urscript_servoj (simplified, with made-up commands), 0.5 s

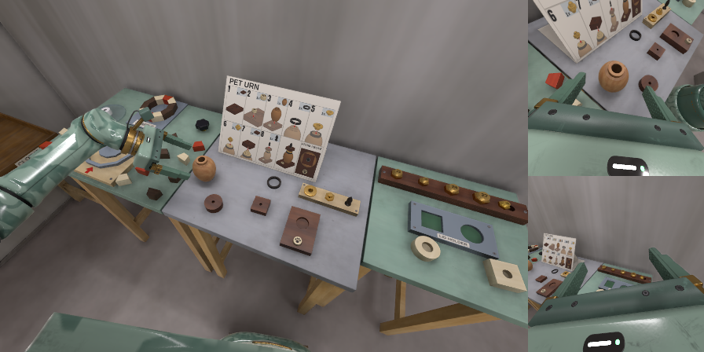R joints -10 10 95 140 -106 104 -77, 232 -465 348, 99 14 -7, 15 -96 23, 110. L joints 38 49 -33 78 -99 80 -96, 531 286 92, 23 -74 -63, -95 -30 1, 102. Torso joints 335. Base. Head 8 52. Camera 141 11 571, 60 9 -79, 14 -99 0
right: servoj([-0.1731, 0.1725, 1.6520, 2.4438, -1.8441, 1.8081, -1.3490])
right: rq_move(0)
left: servoj([0.6695, 0.8623, -0.5733, 1.3533, -1.7245, 1.3962, -1.6732])
left: rq_move(19)
set_torso([0.335])
set_base([0.000, 0.000, 0.0000])
set_head([0.1418, 0.9139])

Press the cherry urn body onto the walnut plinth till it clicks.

left: servoj([0.6699, 0.7961, -0.5984, 1.3117, -1.7512, 1.3432, -1.6614])
